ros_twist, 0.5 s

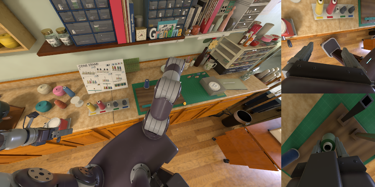R 316 -633 86, 17 -29 -94, -87 -50 0, 45. L 360 222 279, 13 -41 -90, -69 -69 22, 94. Base. Head -38 56. Camera -2 -45 828, 44 -35 -83, -62 -79 0

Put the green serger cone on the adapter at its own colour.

right_twist: {linear: {x: 0.000, y: 0.002, z: 0.086}, angular: {x: 0.00, y: 0.00, z: 0.00}}
right_gripper: {position: 0.035}
left_twist: {linear: {x: 0.000, y: 0.000, z: 0.000}, angular: {x: 0.00, y: 0.00, z: 0.00}}
left_gripper: {position: 0.094}
cmd_vel: {linear: {x: 0.000, y: 0.000}, angular: {z: 0.000}}
head: {pan: 0.00, tilt: 0.00}
